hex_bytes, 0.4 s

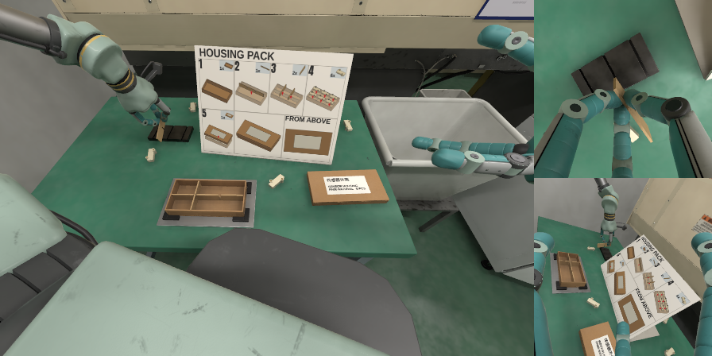R 218 155 205, -86 7 50, 51 4 86, 142, tips 0 -82 147, 71 41 147, -71 41 147. L -326 401 521, 5 93 35, 100 -3 -6, 0, tips 0 9 147, 6 -5 146, -6 -5 146. Base. Head 19 53. Camera 503, 0 81 59, 100 0 0

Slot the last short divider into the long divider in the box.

7FE8047F8800800800000800800800800800800800800800500BB06587DC8A87D0FFF800800800800800800800800800800800800800800
